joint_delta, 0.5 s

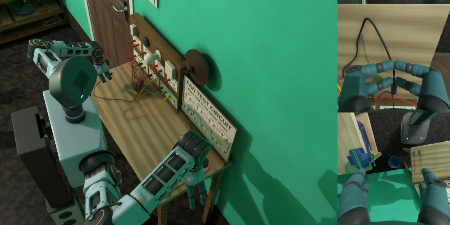R joints 23 126 4 117 -46 98 114, 314 -354 437, 0 0 -100, 0 100 0, 112, tips 19 -66 131, 19 66 131, -19 66 131, -19 -66 131. L joints 90 114 -117 100 86 -59 -95, 260 586 62, 9 0 -100, -15 99 -1, 0, tips 19 6 108, 19 -6 108, -19 -8 108, -19 9 109. Torso joints 744. Base. Camera 52 -763 1382, 26 58 -77, 92 -39 2

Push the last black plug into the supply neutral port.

R500501501499500501500500 L519318453268623533421500t500499499i500502499m500503498r500496498
